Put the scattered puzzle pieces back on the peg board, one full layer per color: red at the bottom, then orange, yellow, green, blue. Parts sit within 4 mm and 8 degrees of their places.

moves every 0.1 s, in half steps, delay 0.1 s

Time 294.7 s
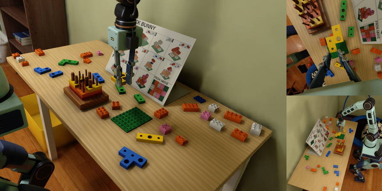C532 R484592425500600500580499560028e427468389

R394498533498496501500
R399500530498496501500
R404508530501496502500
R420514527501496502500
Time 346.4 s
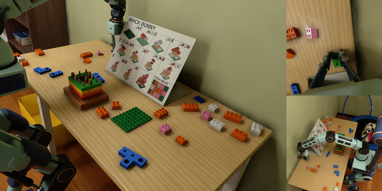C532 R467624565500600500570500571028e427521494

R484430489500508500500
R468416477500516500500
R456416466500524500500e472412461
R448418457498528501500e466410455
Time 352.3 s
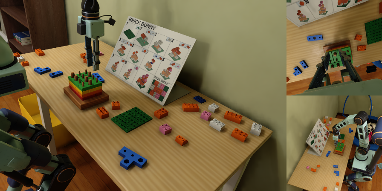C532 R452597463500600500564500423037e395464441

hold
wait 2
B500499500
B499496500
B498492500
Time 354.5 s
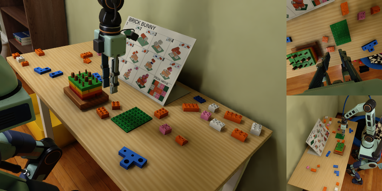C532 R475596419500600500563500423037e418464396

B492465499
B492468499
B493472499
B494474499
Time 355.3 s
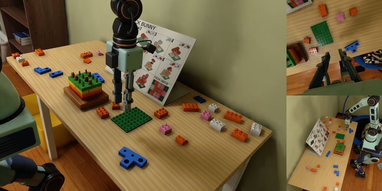C532 R487596396500600500563500422037e430464373

B498492500
hold
hold
hold
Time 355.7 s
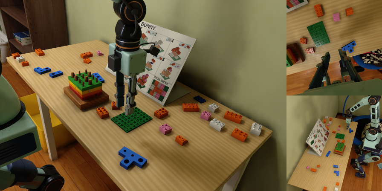C532 R489596392500600500563500422037e432464370

hold
R505500490500496500540
R514502477500490500540
R529512459500480500540
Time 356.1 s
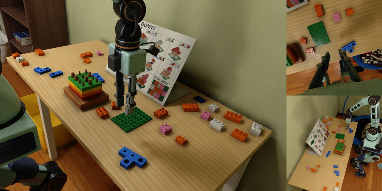C532 R490596391500600500564500423037e432464370

R539524444500474500540
R541542440500472500540
R539556444500474500532
R526562461500482500500
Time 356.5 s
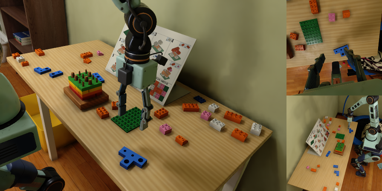C532 R496600382500600500574500433078e440467369

R513558478500490500500
R504542491499496498500
R501524497499498498500
R500512500
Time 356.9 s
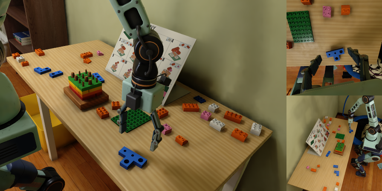C532 R501613374499600500582501442103e452472370

hold
hold
R498500501
hold
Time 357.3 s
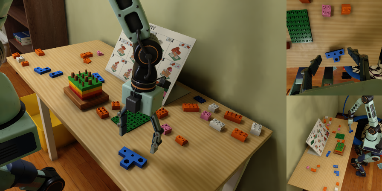C532 R501615374500600500582500443103e453473370

hold
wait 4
R498500501
hold
hold
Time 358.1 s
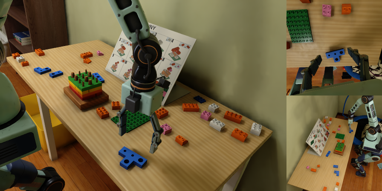C532 R501615375500600500582500443103e453473370

hold
R501504502
R501510502
R499524503
R498536501
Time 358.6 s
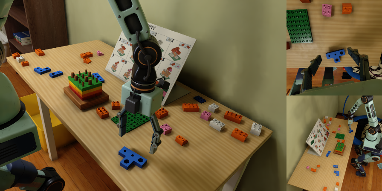C532 R501617375500600500582500443103e453473371

R500542500
R500540500501500497494
R500528500
R500514500500500500500
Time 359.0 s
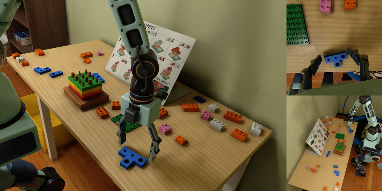C532 R501625375500600500582500443100e460477372

hold
hold
R500500500500500500483
hold
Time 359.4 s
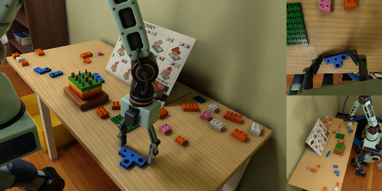C532 R501626375500600500582500443095e462478372

hold
hold
hold
hold
R500488500
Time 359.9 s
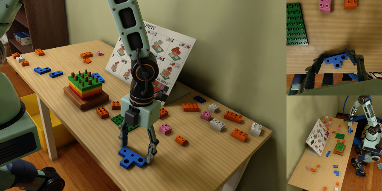C532 R501626375500600500582500443088e462478372

R498472501
R497446507500494500500
R494426513500486500500
R490412522500478500500e427458483
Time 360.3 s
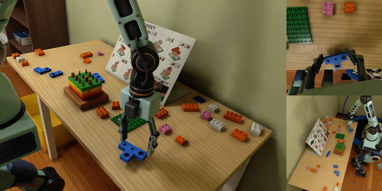C532 R501618376500600500584500445088e456475372

R485408533500468500500e422462479
R482414536500462500500
R480426540499460503500
R480448540499460503500
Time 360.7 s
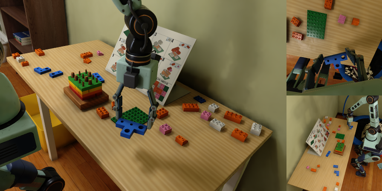C532 R497599383501600500594499467088e439466368

R479472538501460502500
R476492538501462502500
R476498538500462500500
R476500538500460500500
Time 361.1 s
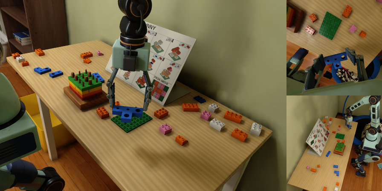C532 R492593391500600500600500496088e432464367

R476500538501460502500
R475500536501462502500
R473500537502462499500
R472500535502460499500
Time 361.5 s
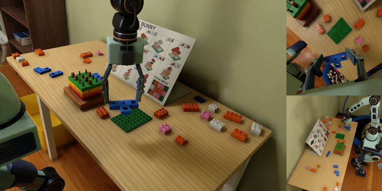C532 R487593399500600500597500526088e431464369

R474500534501462502500
R474500534501462502500
R472500535501462502500
R471500534500462500500
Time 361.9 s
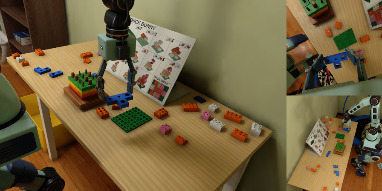C532 R481593407500600500585500553088e429464370

R471500534500460500500
R470500532500460500500
R469500530501462502500
R467500531501462502500
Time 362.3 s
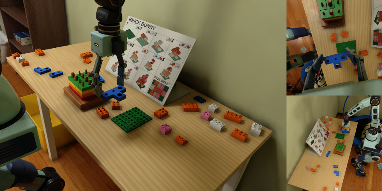C532 R474593414500600500565500576088e428463371

R467500531501460502500
R467500531500460500500
R467500531500462500500
R466500530500462500500
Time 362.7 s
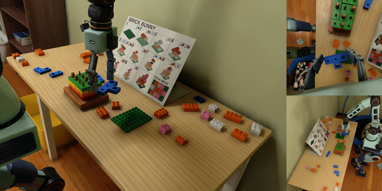C532 R468593420500600500543500590088e427463372

R468500529501462502500
R465500528501460502500
R465500528503460501500
R464500526502460499500
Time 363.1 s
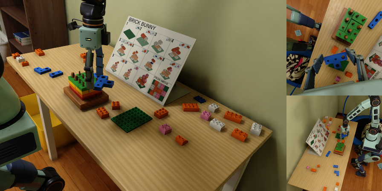C532 R460593428500600500512500599088e426464373

R464500526500462500500
R463500527500462500500
R464498526501462502500
R463498524501460502500
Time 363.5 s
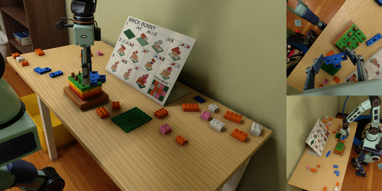C532 R452593433501600500482500598088e425464375

R463500524500460500500
R463502524500460500500
R464504522500462500500
R466510521501466502500
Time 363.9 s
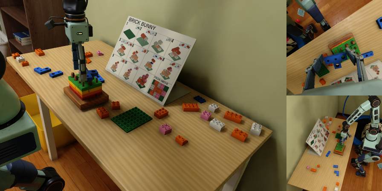C532 R444594439500600500454500589088e425464377

R469516519501470502500
R479516512500480500500
R490512506500490500500
R495506503
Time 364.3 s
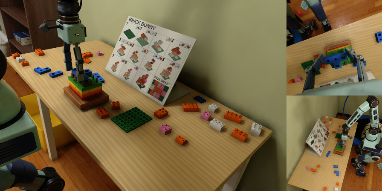C532 R438597442500600500437500578088e427465380

R498504501500498500500
hold
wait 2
R499502498
R498508501500498500500
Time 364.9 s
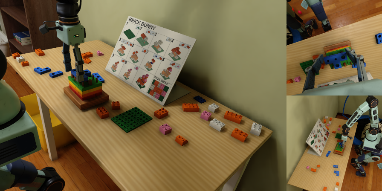C532 R438597442500600500436500577088e427465381

R498510501
R499510503
R500510500
R500512500
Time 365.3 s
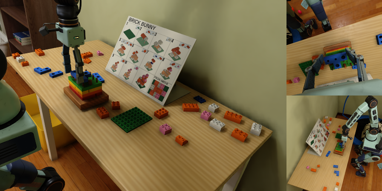C532 R437599442500600500436500576088e428466383

R500512500
R500512500
R500510500
R500510500e512504504
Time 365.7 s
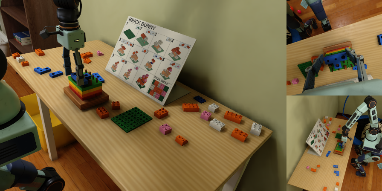C532 R437602442500600500436500577088e429467384

R500510500
R500510500
R500506500
R500502500
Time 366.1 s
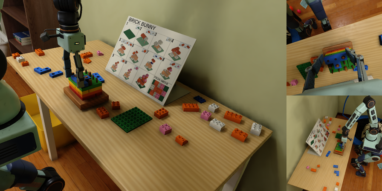C532 R437604442500600500436500576088e432468386

hold
hold
R500500500500500500510
R500500500500500500509
hold
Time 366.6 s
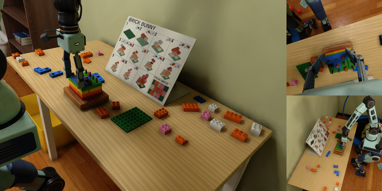C532 R437605442500600500436500576090e432468386

hold
R500494500
R500480500
R499466503
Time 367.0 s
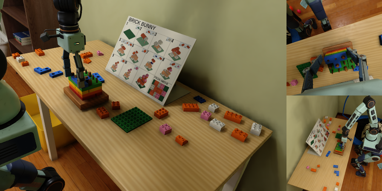C532 R437604442500600500436500576097e431468386

R497458507
R489462521500498500460
R476478545500496500460
R463492571500494500460
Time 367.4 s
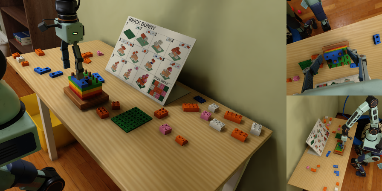C532 R436595445500600500435500576095e428466382

R455500588500494500460
R450502595500494500463
R448502599501494502500
R448508599501492502500
